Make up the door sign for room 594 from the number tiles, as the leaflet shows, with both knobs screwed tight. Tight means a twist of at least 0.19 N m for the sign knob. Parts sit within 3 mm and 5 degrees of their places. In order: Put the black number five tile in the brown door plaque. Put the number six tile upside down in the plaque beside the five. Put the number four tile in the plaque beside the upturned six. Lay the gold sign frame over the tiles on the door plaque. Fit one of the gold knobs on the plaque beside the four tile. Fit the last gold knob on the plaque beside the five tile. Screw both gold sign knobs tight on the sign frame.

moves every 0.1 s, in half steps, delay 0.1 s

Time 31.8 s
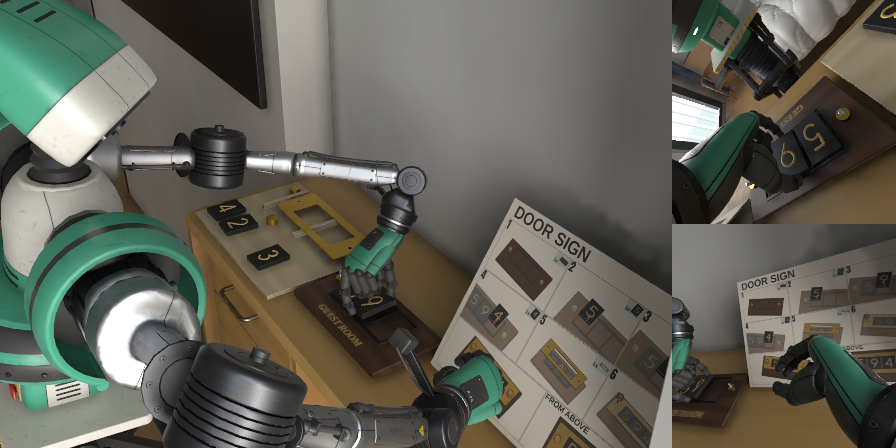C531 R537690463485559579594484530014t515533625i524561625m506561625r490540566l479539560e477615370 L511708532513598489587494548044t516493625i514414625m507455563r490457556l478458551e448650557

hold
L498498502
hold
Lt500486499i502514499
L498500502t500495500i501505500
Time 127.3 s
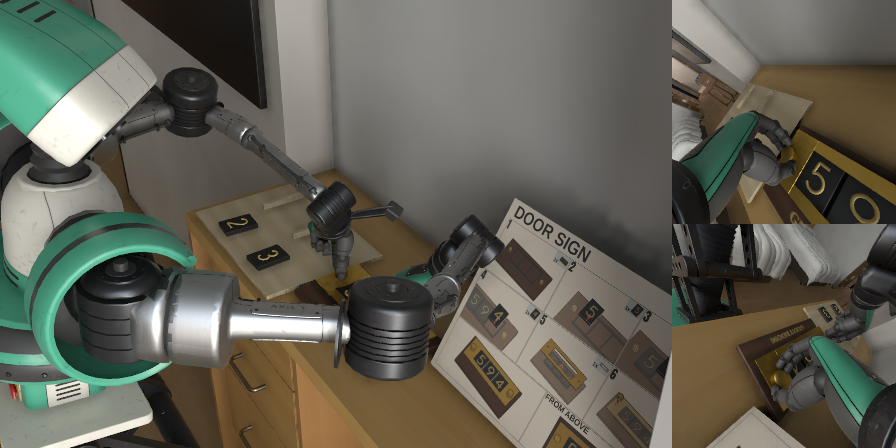C531 R524708509500600500414500551025t515528624i523567625m506567625r490540566l479539559e512640428 L499706554500600500501500400023t515472624i523434625m506435625r490460566l478461560e435634579

Rt500497500m500495500 L500500500t501486496i500507498m500507498l501500497
R500500500500504500500t500504499i500499499m500500499r500500499l500500499 L500500500500504500500r500500497
R500500500500524500500t501510497i499497498m500498498r500500497l500500497 L500500500500524500500i500505499m499507498r500500497l501500497
R500500498500548500500t501515496i499495497m500496497l501500497 L500500500500548500500t500492498i500502500m500505499r500500497
R500498498502572500500t501512497i499494498m500495498r500500497e493486432 L500500502498576500500r500500497l500500498e456474537
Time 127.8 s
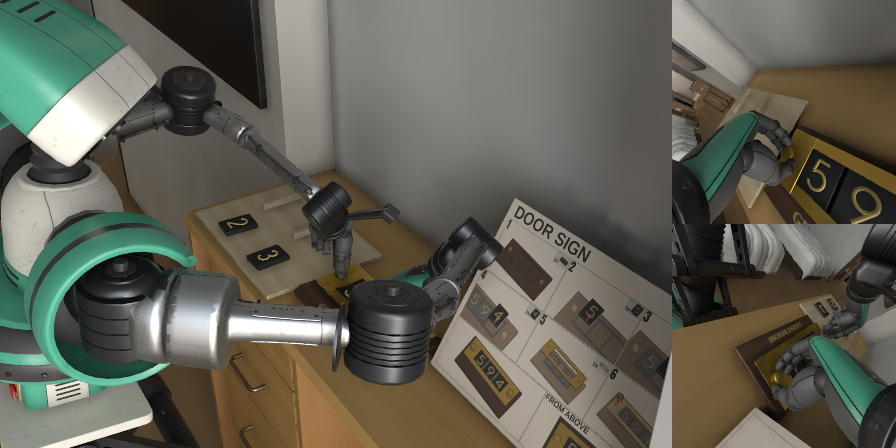C531 R524708509500600500421500561019t515529624i524563625m506564624r490540565l478539558e511640426 L499707554500600500490500401018t516469624i524436625m506436625r490460561l479461555e434633579

R498498500502588500500m499494498r500500497l501501498 L500500502498598500500t500491497i499503499m500505498r500500497l500500498
R498498500502592500500r500500497l501500498 L500500502498602500500i499502499m500504498l500500498e430474548
R498498500502590500500i499493498r500500497l500500498e488458447 L500502500498598500500t500489497i499503499m500505498r500499498l500499498
R498498500502582500500t503512497m500494498r500500497l500500498 L500502500498588500500t500487496
R498498500502570500500e496450491 L500500502498578500500r499499499l500499499
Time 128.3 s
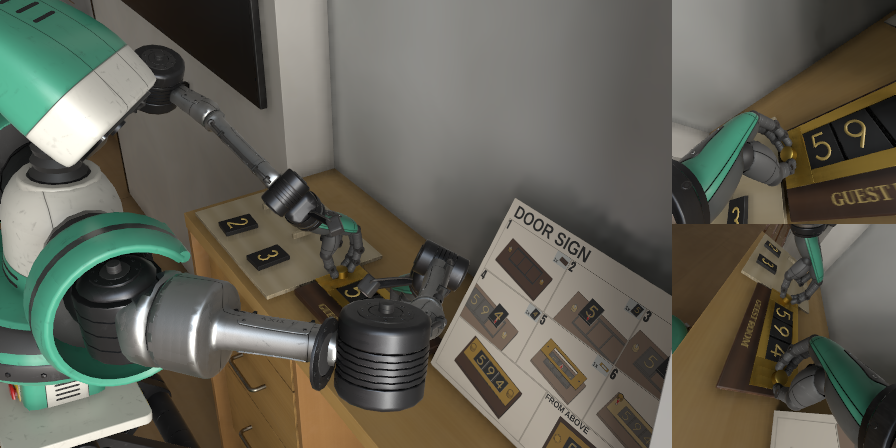C531 R524708508500600500485500599018t514530624i524562625m505563624r490540561l479540555e509634410 L499707554499600500420500441018t516470624i523437624m506437624r491460558l479460552e419627590

R498500500500564500500r500501497l500501498 L500502502500572500500m500505498r499499499l500499499
R498498500500562500500e499466504 L500502502498570500500t500487497e458490516
R498498500500562500500 L500502502498570500500r500499499l500499499
R498498500500564500500r500501499l500501498 L498504500498572502500e486466501
R498498502502564498500 L498504500498570502500
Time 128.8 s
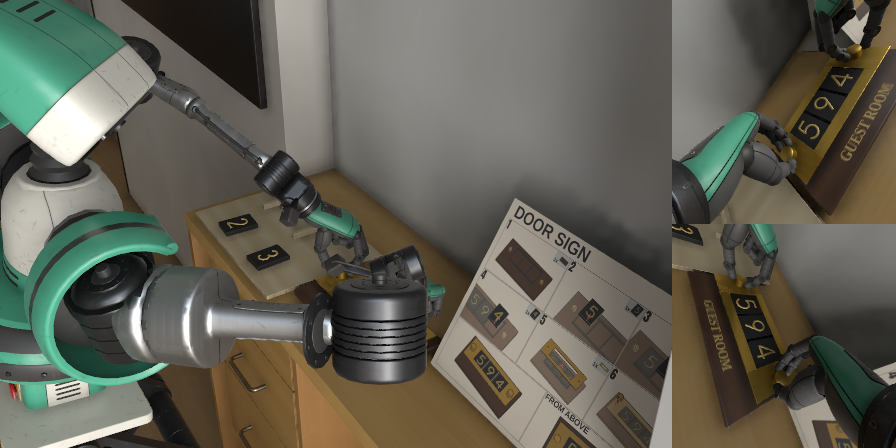C531 R524708508499600500541501591018t514530624i524562625m506563625r490541558l479541552e508625409 L499706554500600501400500502018t516470624i523437624m506437624r490458556l478459551e408624595

R500498502502560498500 L500502502498562500500t499488496i500504499m500506498r500498499
R500498502502554498500r499501499 L502504500498556500500e497524505
R500498502500550498500 L502504500498556500500e488558512
R498498502498552500500e509502537 L500504500496558503500
R500498502498560500500 L500504500496568503500
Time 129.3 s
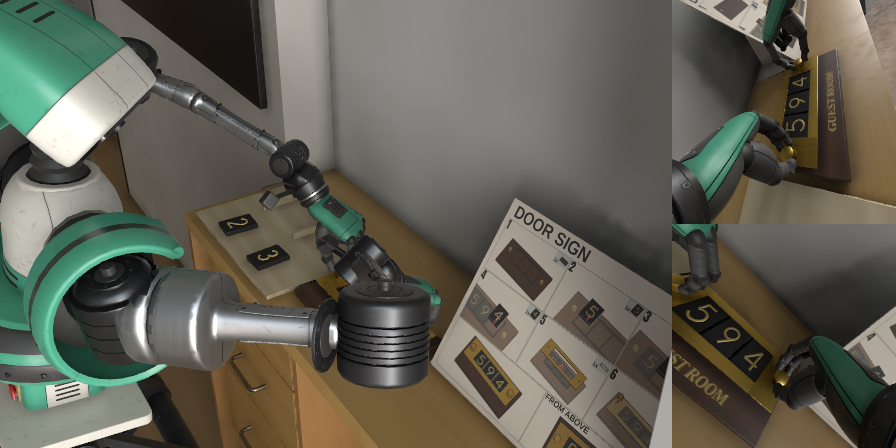C531 R524709509500600501580500560018t514530624i524562625m506563625r490542556l478542551e510629412 L499706554501600501415500553018t516470624i524437624m506437624r490457556l478458551e407625596

R500496502500570500500 L500504498496578503500
R500498502500580498500e510510571 L500504498496588503500
R501498504500590498500 L500504500496600503500
R501498504498598500500e502518593 L500502498496610503500
R500498502498602500500 L500502498496614503500
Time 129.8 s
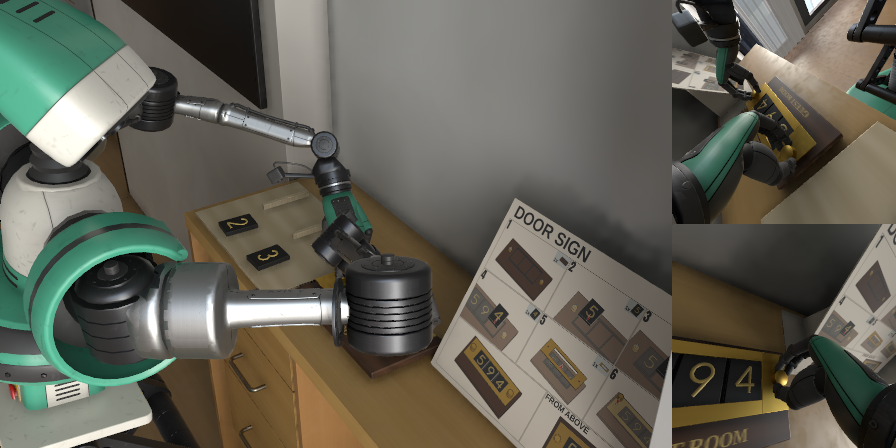C531 R524709509500600501600500504018t514530624i524562625m506563625r490542556l478542551e512632427 L499706555501600501467499594017t517469623i524437625m506437624r490457556l478458551e415637593

R500496502498602500500t505512497r500501499 L502502498499614504500e598512430
R498496502500602500500e488528576 L502500498499614504500t498488497i499504499
R498498502498602500500e484504574 L502498498499614504500
R498498502498602500500e482476575 L499498496499614504500
R498496502498594500500e482466565 L499498496501604504500
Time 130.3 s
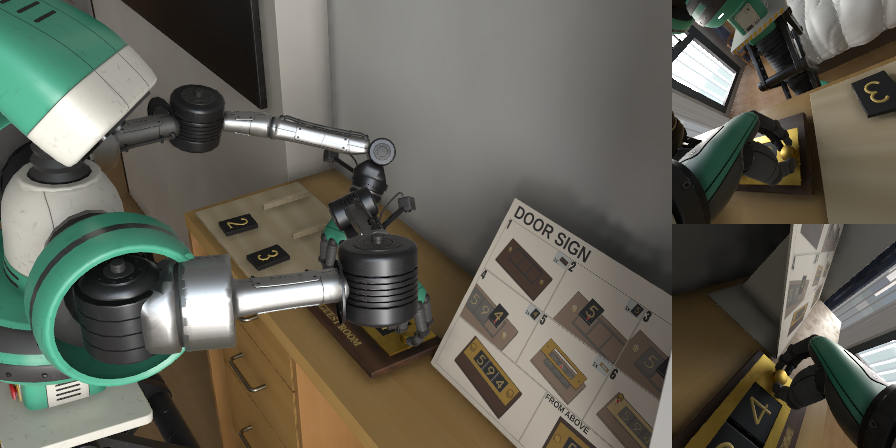C531 R524709509500600501557501418017t515531624i524563625m506563625r490543556l478542551e510637447 L499707555501600500570499571018t517469624i524436625m506436625r490457556l478458551e437640576

R498496502500578500500e484468552 L499500496501582504500
R498496502500556500500e488480531 L499498496500556502500
R498496500500528502500 L498498498500528502500
hold
Lt497489496i499506498
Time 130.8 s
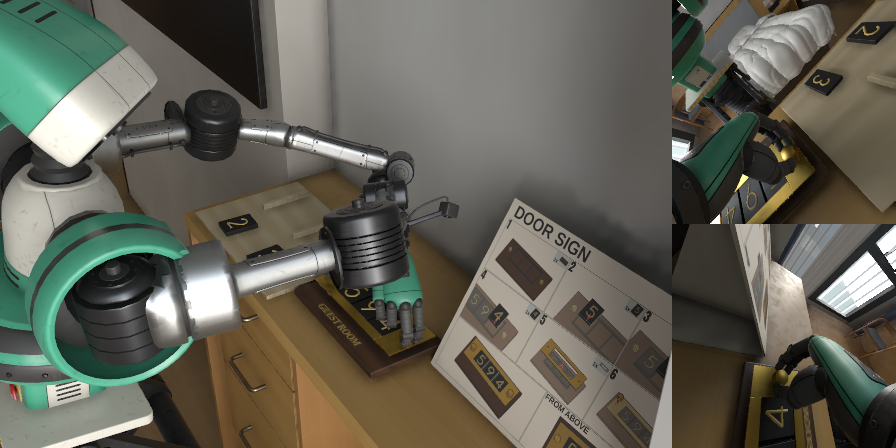C531 R524709509500600500510500400017t515531624i524562625m506565625r490543556l478542551e507631458 L499707554500600500597500525018t517469624i524435625m506437624r490457556l478458551e445639565

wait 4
L498498498
L496498499
hold
hold
R496496499500498500500t503509498i498495499e498490502 L498498498500498500500t497490497i499504499m500503499
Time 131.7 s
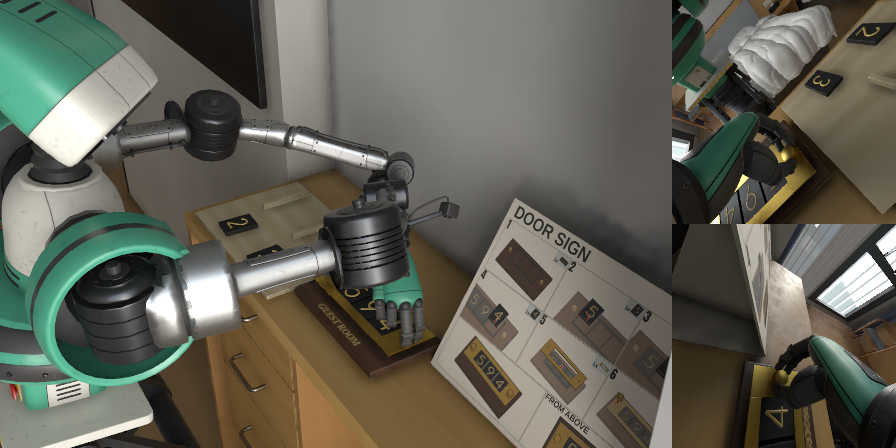C531 R524709509500600500510500401017t515531624i524562625m506565625r490543556l478542551e507631458 L499707554500600500597500526018t516470624i524436624m506438624r490457556l478458551e445639565

R495496497500496498500t501503499i499498499m500497499e498484502 L496496499500496500500t499496499i500501500m500501500
R495496497500490498500t500499500i500501500m500501500e498480502 L496494499500490500500t500501500i500499500m500499500
R498496498500482500500m500502500 L498494500500480500500t500501500i500499500m500499500
R500496498498460500500t500499500i500502500m500502500e502478489 L498494500500460500500t500501500i500498500m500498500
R500498498498438500500t500498500i500502500m500503500 L498498500500438498500t500502500i500497500m500498500
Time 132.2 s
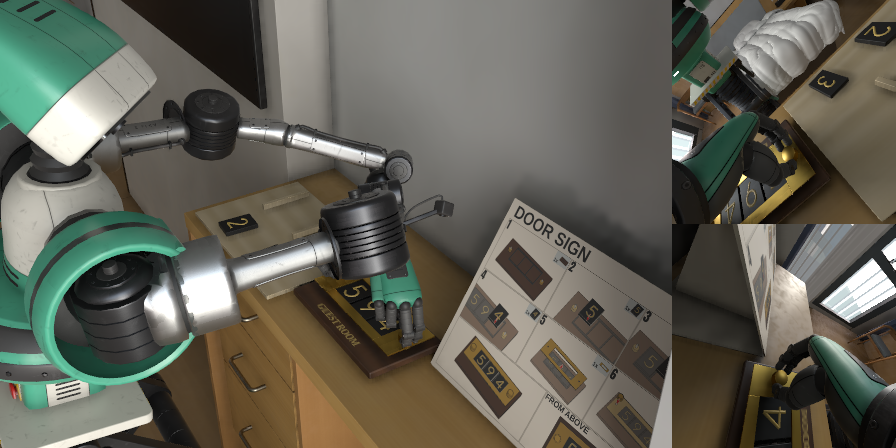C531 R524708509500600500518500402021t515529624i524563625m506566625r490543556l478542551e506628458 L499706554500600500594500533021t516472624i524435625m506437625r490457556l478458551e445639566

R500498498498414500500t500495500i500506500m500505500r500500501l500500501 L498500500502414498500t500505500i500495500m500494500r500501501l500500501
R498498498500396500500t499492500i500508500m500506500r500499504l500499504 L498500500502394498500t499507500i500494500m500492500r500502504l500501504e440500571
R498500498500386500500l501497504 L498500500500384498500l500501503
R498500498500388500500t500496500i500504500r500498506l500499504 L498500500500386498500m500496501r500502506l501502505e413494576
R498498498500408500500r500500504 L498500498500406498500i500499501r500501504l500501503
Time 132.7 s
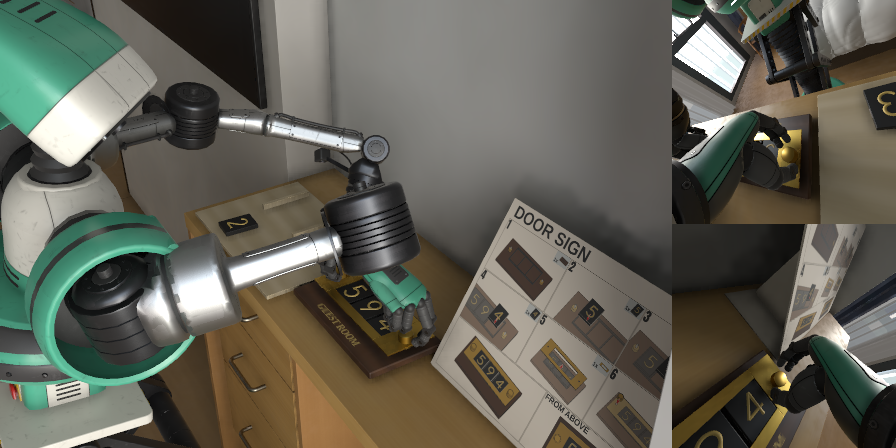C531 R524708509500600500583500444036t515521624i524571625m506572625r490542559l478540554e509620448 L499706555500600501543499590035t516478624i524428625m506429625r490458559l478459554e433640580

R498498498500432498500r500500504l500500502 L500498498500432498500l500500503
R500500498500464500500r500500502 L500500498498462498500r500500502l500500502
R502500500500488500500r500500502l501500502 Lr500500502
Lr500500502l501500501
Rr500500502l500500502 Lr500500502l501500501
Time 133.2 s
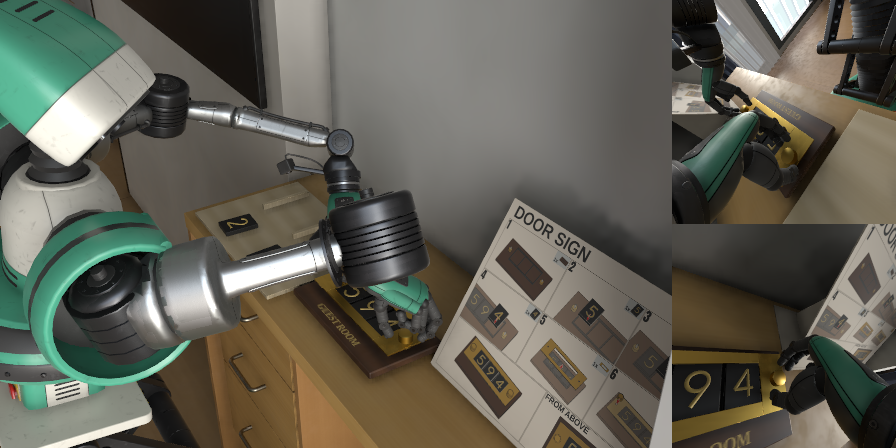C531 R523708508500600500600500493038t515520624i524573625m506573625r490541564l478539557e510617437 L499706554500600500492500600038t515480624i524427626m506427625r490459564l478460558e420639589

Rr500499501
Rr500499501
Rl501500501 Ll500501501
hold
hold
hold
L500500500
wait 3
R498500500t500505500i499496500m500494500 L500498502t500495501i500507500m500506500
Rt500511500i499490500m500489500 L501496504t500490501i500512500m500512500
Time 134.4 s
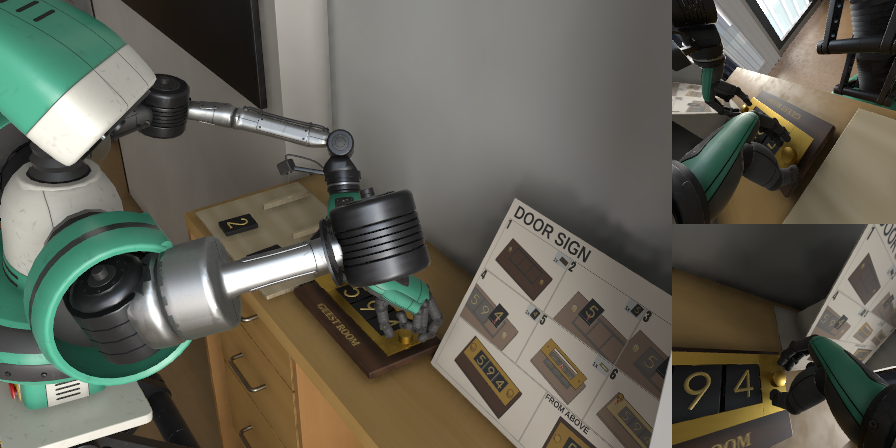C531 R524708508500600500600500492038t515520624i524573625m506573625r490540566l479539559e510617437 L499706554500600500492500600037t515480624i524427626m506427625r490460566l479461560e420639589

Rt500511500i500489500m500488500 Lt500489500i500513500m500513500
R500500498t500511500i500489500m500495500 Lt500489500i500507500m500506500
Rt500498500i500496500 Lt500499499i500503499m500502499
Rt500506498i499499499m500496498 Lt501488496i498508497m500507497r500500499l500499499
Rt502518494i498493497m500490496r500500497l500500498 Lt502477491i497514495m500512494r500500497l501500497
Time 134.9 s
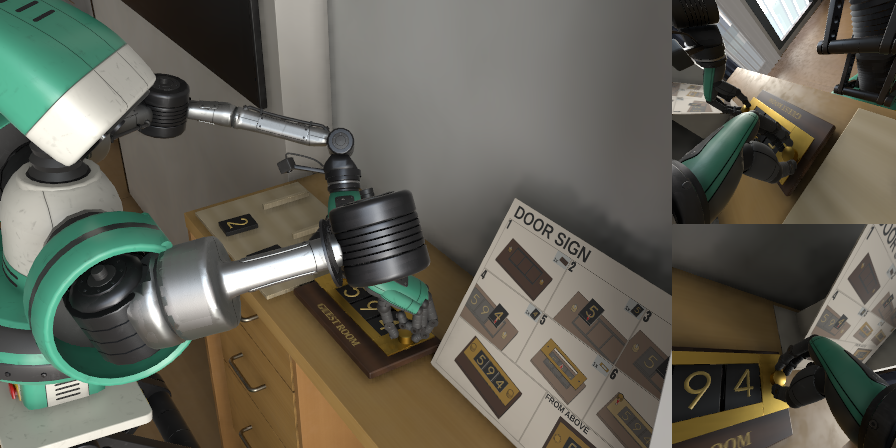C531 R523708508500600500600500492020t515528625i524563626m506563626r490540566l479539559e510617437 L499705555500600500492500600019t515472625i524437626m506437626r490460566l479461560e420639589

Rt502524492i498491496m500489495 Lt503469487i497517493m499516492
Rr500500497l501500497 Li497518493r500500497l501499497
R500500500i498490497m499489496r500500497 Lr500500497l501500497
R500502500r500500497l501501498 L500502500t504471488m500516492
R500506500500502500500r500500497l500500498 L500506500500502500500r500500497l500500498
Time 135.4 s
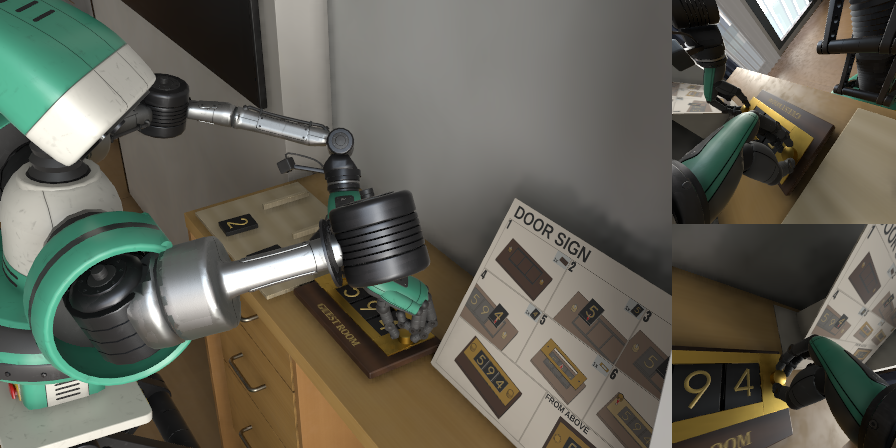C531 R523708508500600500600500492017t515530624i523563625m506561625r490540562l479540556e510617437 L499705555500600500492500600015t515468624i524439626m505438625r490460561l479461555e420639589

R500506500500516500500 L500506500500516500500
R500504500500532500500t503525491i499488496m500488495r500500497l500500498e497506527 L500506500500532500500r499499497l500499498e529500484
R500506500500540502500t504528489i498486495m500487494l500501498 L500506500500540502500
R500506500500542502500t506531487i498485495m500485493r500501497l500501498 L500504500500542502500t502472488m500514493l500499498
R500504500500544500500t507531487l500501498 L498504500500544502500
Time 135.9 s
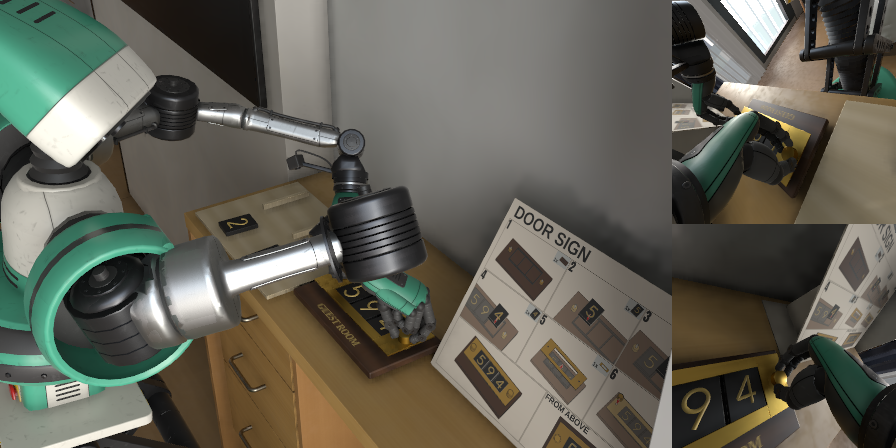C531 R523708509500600500596500471016t512530624i524561625m506562625r490540558l479540553e510618441 L499706555500600500514500599015t518469624i524438626m506439625r490459558l479460552e425639587

R500504498500542500500i497487495 L498504500498540500500t500472488m500513494r500499499l500499499
R500504498500526500500t510531487r500501499l500501499e496504521 L498504500498526500500
R500504500 Lt498471488r500499499l500499499
hold
Rt512530487i498486495m498484492r499502499
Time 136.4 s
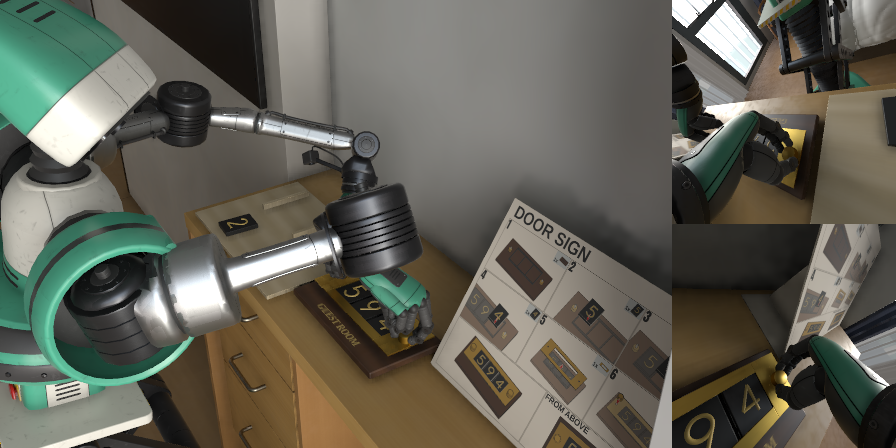C531 R523709508501600500587500450016t510531623i524561625m507562625r490541556l478542551e509620447 L499706555501600500535500594015t519469624i524438626m506439625r490458557l478459551e431640582

L498504502500502502500
Rt513530488m498483492
R502502500500502500500 Lt496471488m500514494r500499499
R502502500500504500500 L498504500500502500500
R502502502500514500500t512529487i496485494m500486493 L500504500500514500500
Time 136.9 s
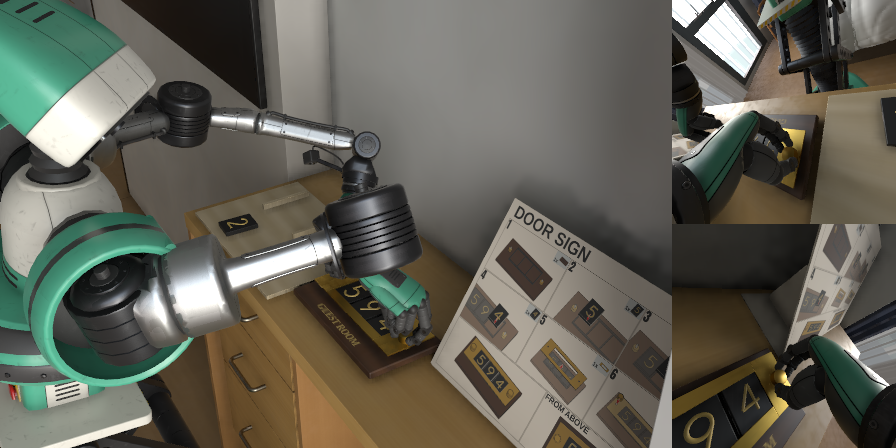C531 R523709508500600500586500450014t512532623i525562625m505560625r490543556l478542551e509620447 L499706555500600500536500593015t519469624i524438626m506439625r490457556l478458551e431640582

R502502502500526500500 L500506500500526500500
R502502502500532500500 L500506500500532502500t496472488
R502502502500530500500t513529488 L500506500500530502500
R502502502500520500500 L498506500500520502500
Lt495473489i497517494m499514494
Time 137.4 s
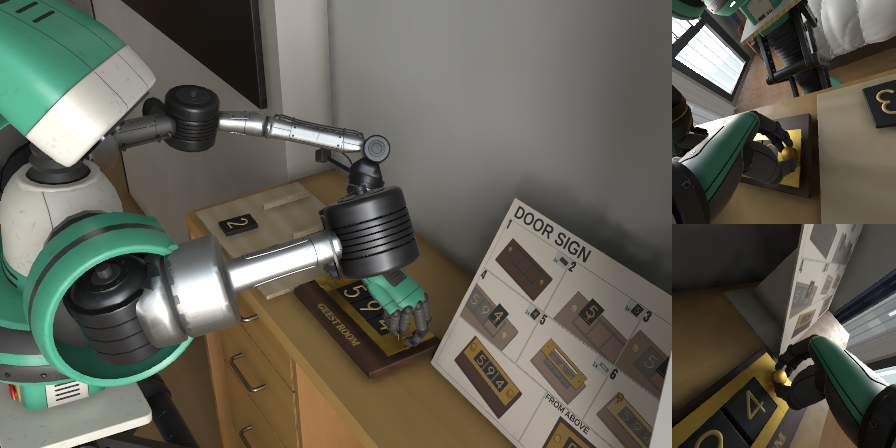C531 R523709508500600500574500433015t512532623i525562625m506560625r490543556l478542551e509622450 L499706555500600500554500584016t519469624i524438626m507439625r490457556l478458551e435641578

hold
Rt514530487i496484494
L500504500
Lt494473489i496515494
hold
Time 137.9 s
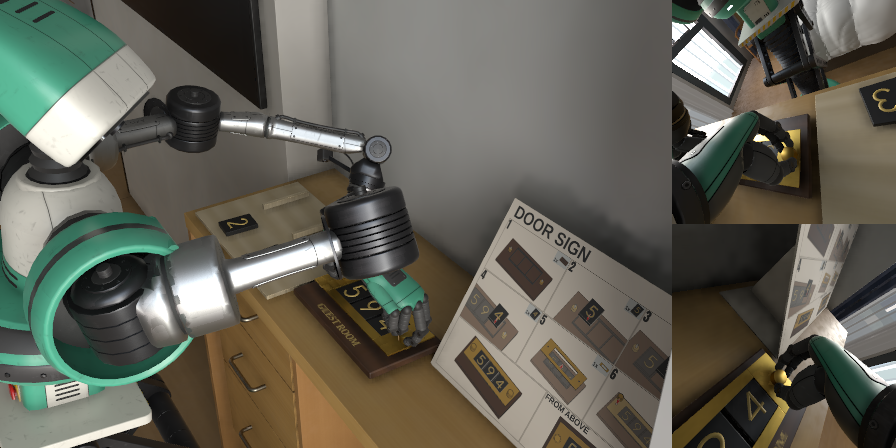C531 R523709508500600500573500432015t512532623i525562625m506560625r490543556l478542551e509623450 L499706555500600501556500583015t518469624i525439626m506438625r490457556l478458551e436641577

R502504502500504500500 L500506500500504500500
R502506502500506500500 L500508500498508500500
R502506502500514500500t515530487i496483493 L502508500498514500500e512498488
R502506502498522502500 L502508500500522500500
R502506502500526502500 L502508500500524500500
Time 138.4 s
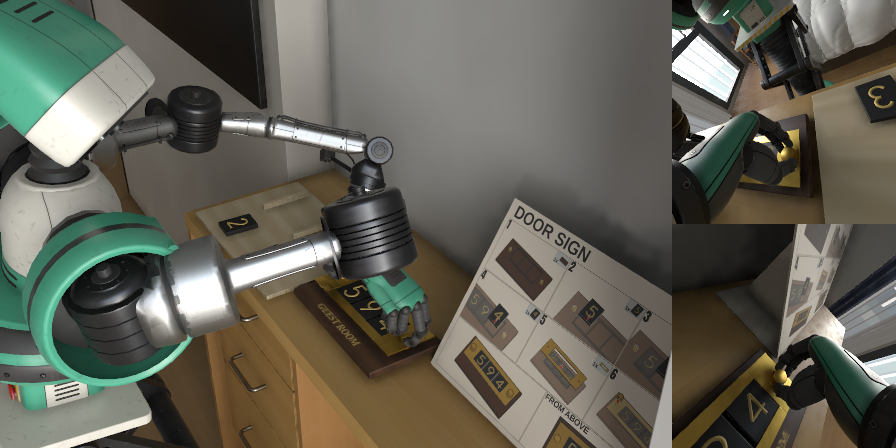C531 R523709508501600500569500428015t514531624i524562625m506560625r490543556l478542551e508623451 L499706555500600500561500579015t518469624i524439626m506438625r490457556l478458551e437641576

R502504502500524500500 L502508500500524502500t493473489
R500504502500516500500t507531487i497485494m500487494 L500506500500516502500
L500506500
hold
hold
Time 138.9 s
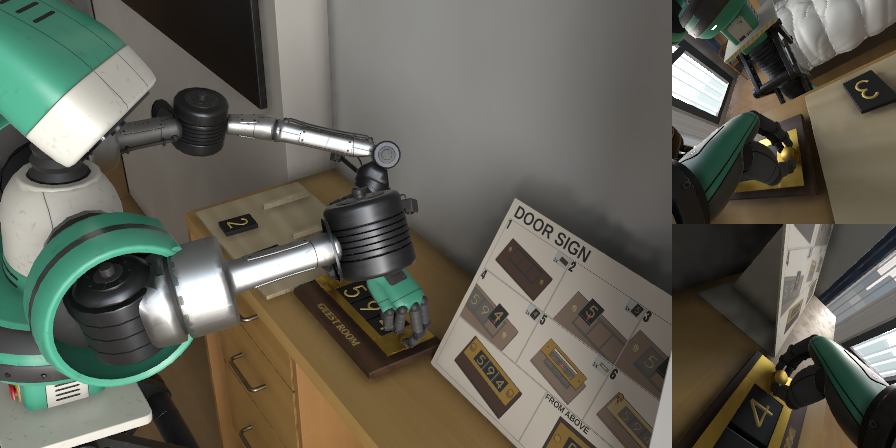C531 R523709508501600500559499419015t518530624i524561624m506560625r490543556l478542551e508625453 L499706555500600500570500571016t515470624i524439626m506439625r490457556l478458551e440640573

Rt504516495i498492498m500493497 Lt497485495i499508497m500507497
Rt499500500i500499500m500499500 Lt501500500i500500501m500501500
Rt500499500i500501500m500501500 Lt500501500i500499500m500499500
Rt501498500i500501500m500502500 L500506502500502500500t500501500i500499500m500498500
Rt501498500i500502500m500502500 Lt499501500i500498499m500497500
R500500500t501497500i500502500m500502500 L500498500t500502500i500497500m500497500
R500482500t500491500i500510500m500510500r500498504l501498502 L500476500t500508500i500490500m500491500r500501504l500501503
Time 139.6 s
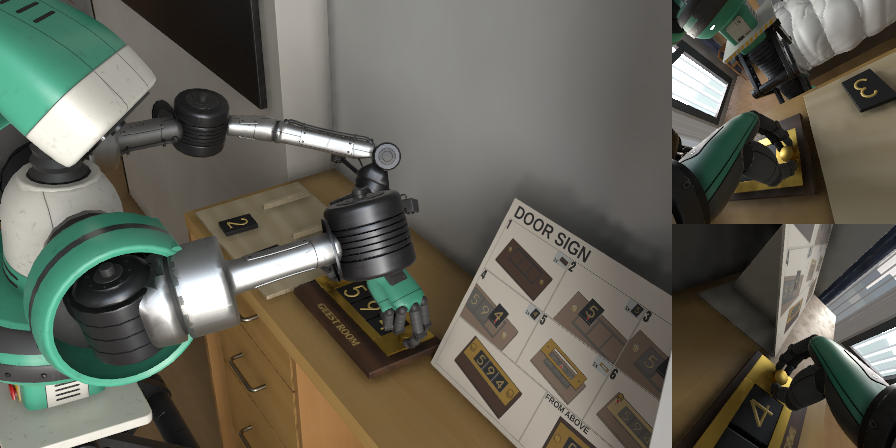C531 R523709508500600500558500419020t518528624i524564625m506563625r490543556l478542551e508625453 L499707555500600500571500571021t515472624i524436626m506436625r490457556l478458551e440641573

R501458496502498498500t498484500i500516500m500518500r500499504l500499503e500472490 L498452502500496500500t500512500i499486500m501486500r500501503
R502436477504482489500t498485500i500517500m500517500r500498507l501498506e504448456 L489436508503474507500t500514500i500485500m501484500r500502507l501502506
R503430455510464480500t498491500i500509500e507436419 L476434515507446515500r500501504l500501503
R507446429519444470500r500500503l500500503 L468454523507424523500m500495500e452478548
R508470415526434464500r500500502l500500502e502482331 L465480529503412528500r500500502l500500502e443492552
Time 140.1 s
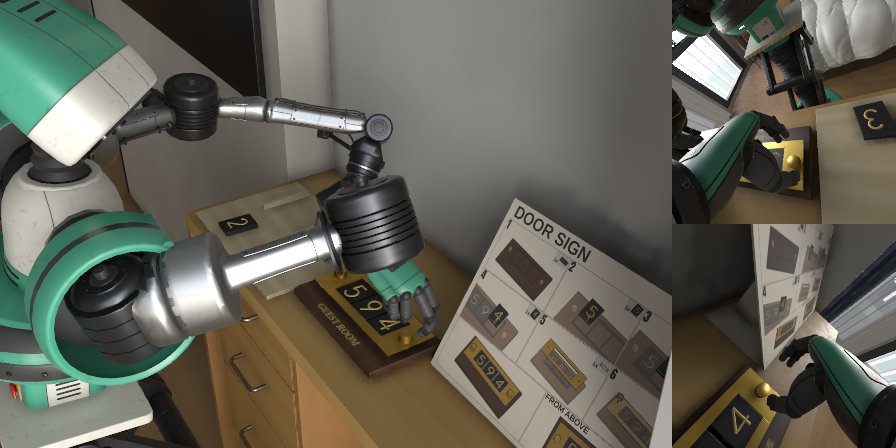C531 R525696503510599507572497430055t516512624i524582625m506582625r490541563l479539557e509616444 L496694557492600502551502586054t515487624i524419626m506418625r490459562l478460556e435635578

R506484415528436468500r500500502l500500502e488514313 L467492529499416529500r500500502e438500547
R505490424530442474500e465530311 L468496527497424525500r500500502e435502545
R507488431531448480500m501500500r500500502 L472494526496432521500r500500502l501500502e434500539
R505492440528454486500r500499501 L472498524493438518500e438502537
R504492448526460489500 L476496521491446514500
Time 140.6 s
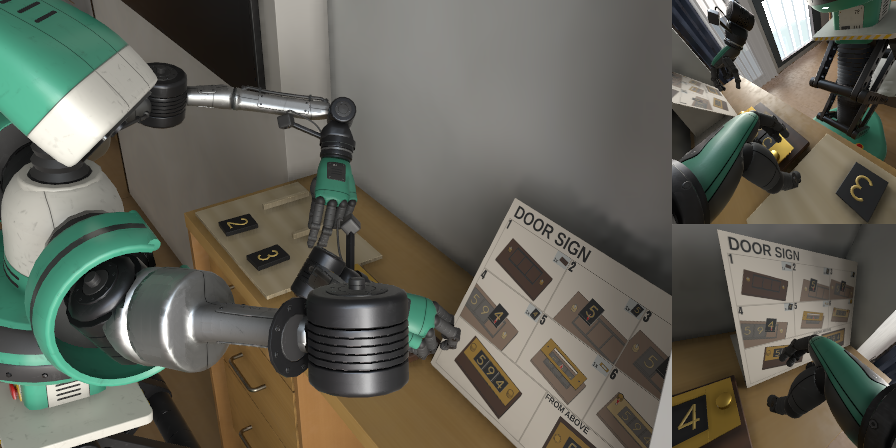C531 R527692484521589541596489474056t515511624i524582625m506582625r490541566l478539559e503618397 L487692564472595488482508598056t515489624i524418626m506418625r490459565l479460559e420634590

R507494454525464491500 L477498519490450512500l500501501
R509494453525466493500e356604389 L479498518492452512500
R511496453522468496500e371570425 L479498518492454510500
R511498453520472498500e397534453 L479498518491458508500
R510498459518474500500e425516472 L479500516489460506500
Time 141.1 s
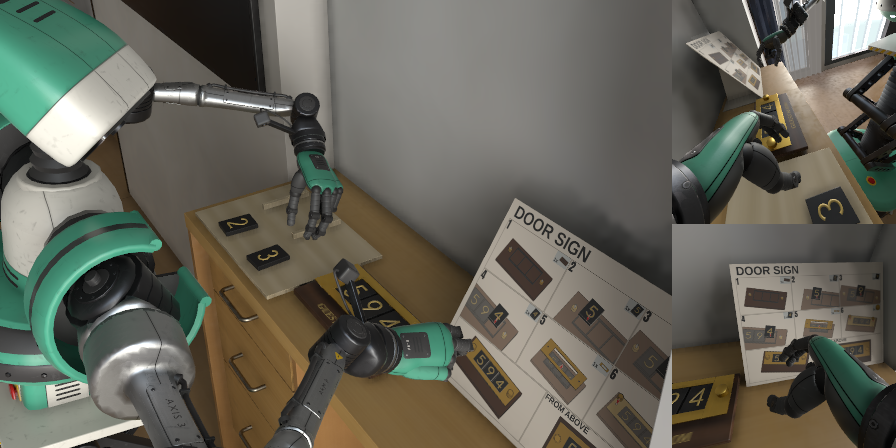C531 R529690473509577563599486503056t515511624i524582625m507582625r490540566l478539559e471641365 L481691568472590467441511580056t515489624i524418626m506418625r490459565l479461560e404635597

R511498461520474500500e449492481 L481498516489460506500
R511496463518474500500e477462486 L481498516489460508500
R508496470515480501500 L484498513491466506500
R504496481508488500500 L487498509493474503500
R502500489506492501500 L489500506494480501500
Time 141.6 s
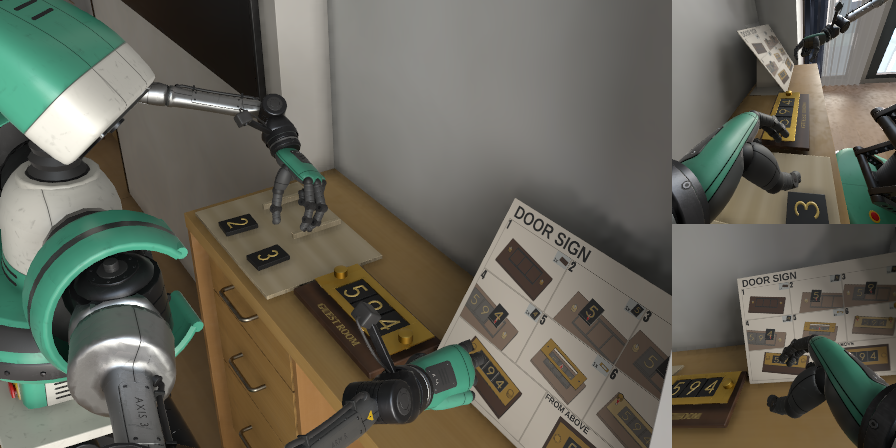C531 R530688464495566575597484521056t515511624i524582625m507582625r490540566l478539559e460636360 L477690571481585451418513555056t515489624i524418626m506418625r490459565l479461560e389634599

R504498491506496501500 L491498508496482501500
R508498486504496501500 L491500508496482501500
R504498487504494501500 L489498506494480501500
R499500494505492503500e530442521 L489498506494480501500
R500500498504492501500 L489498506494480501500
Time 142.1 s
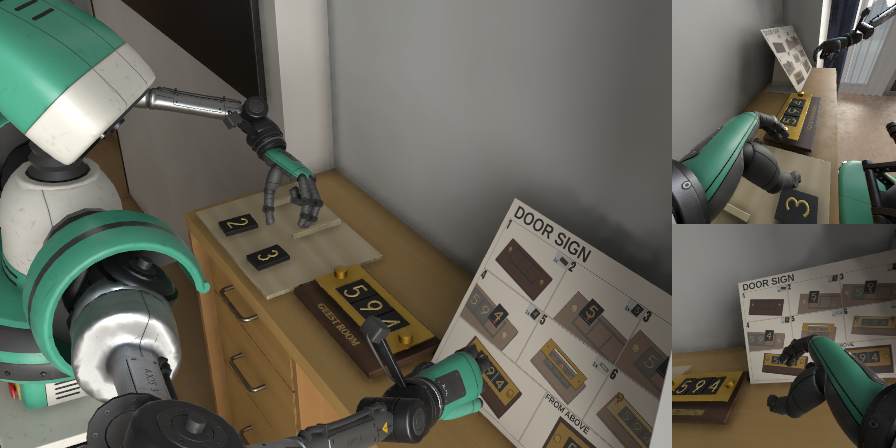C531 R531688462490563577595484525056t515511624i524582625m507582625r490540566l478539559e464623362 L475690573489582444409515539056t515489624i524418626m506418625r490459565l479461560e380635599

R501500496504492501500 L491500508494480501500
R502498491506492501500 L491498508494480501500
R498500492505494503500 L480498512488464502500
L461496522480430500500
L447496529473406495500
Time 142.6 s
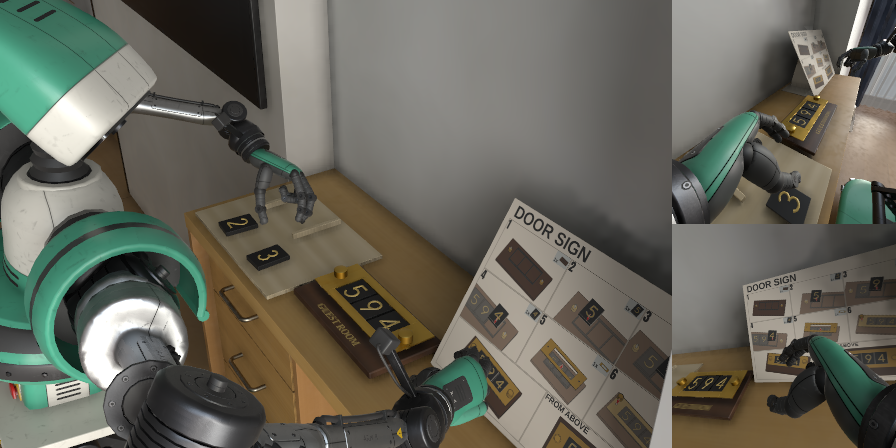C531 R531688461484559579594484530056t515511624i524582625m507582625r490540566l478539559e469616365 L472689576504577437402515513056t515489624i524418626m506418625r490459565l479461560e370635598

L442494528472400491500e359492436
L452494524476412490500e386492439
L465494517482428489500e416500445
L480496512488452492500
R502502500 L491498506
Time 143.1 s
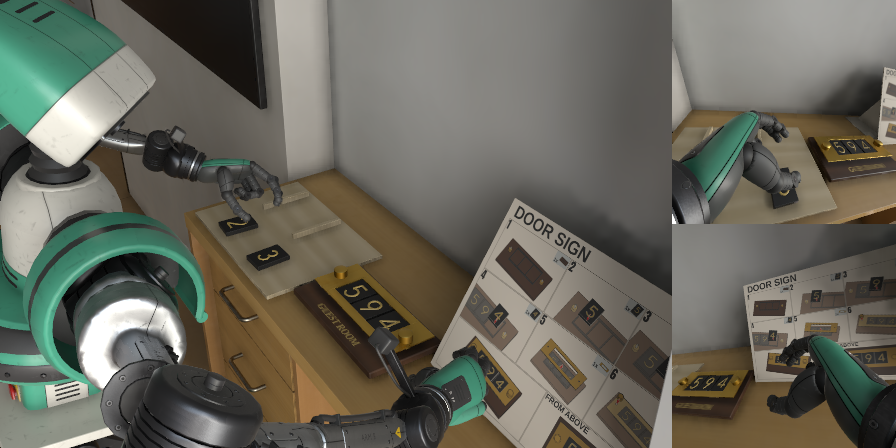C531 R531687460485559579594484530056t515511624i524582625m507582625r490540566l478539559e469616365 L462687582557561445423516438056t515489624i524418626m506418625r490459565l479461560e338634584

L498502500498496498500
hold
hold
hold
L500498500
hold
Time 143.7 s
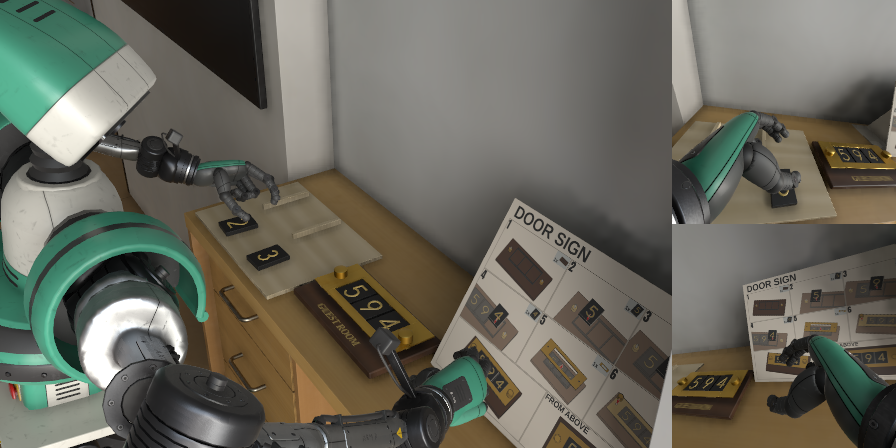C531 R531688460485559579594484530056t515511624i524582625m507582625r490540566l478539559e469616365 L461687583560559447426516434056t515489624i524418626m506418625r490459565l479461560e336635582

hold
hold
hold
hold
hold
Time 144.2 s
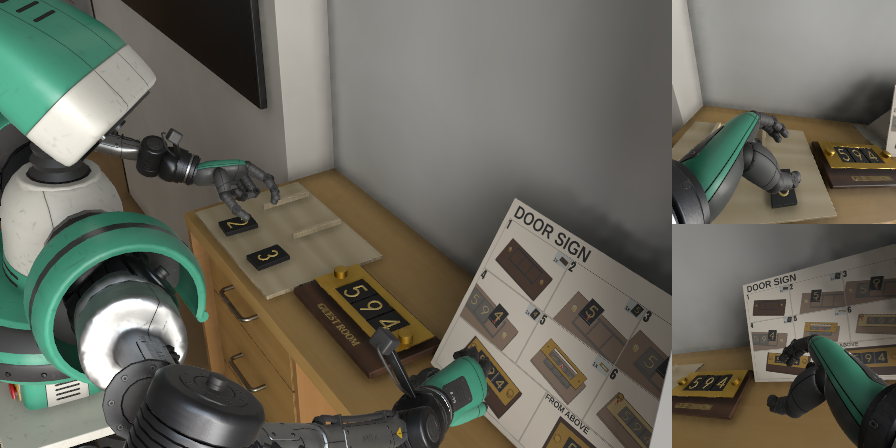C531 R531688460485559579594484530056t515511624i524582625m507582625r490540566l478539559e469616365 L461687583560559447426516434056t515489624i524418626m506418625r490459565l479461560e336634582

hold
hold
hold
hold
hold
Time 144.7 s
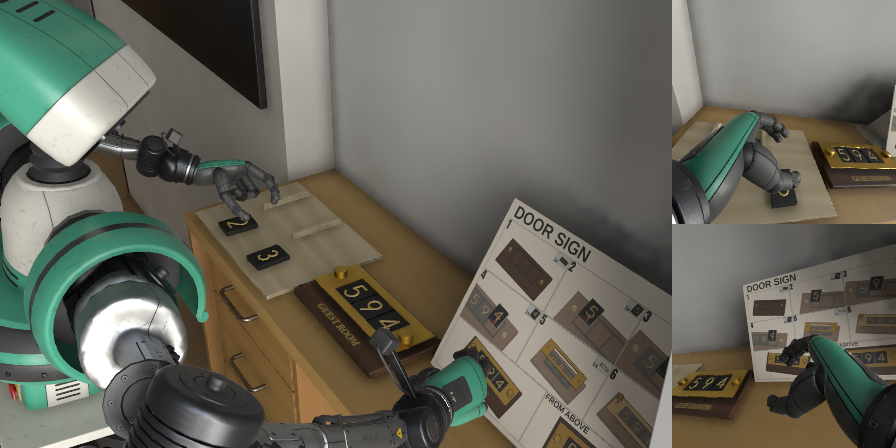C531 R531688460485559579594484530056t515511624i524582625m507582625r490540566l478539559e469616365 L461687583560559447426516434056t515489624i524418626m506418625r490459565l479461560e336634582

done
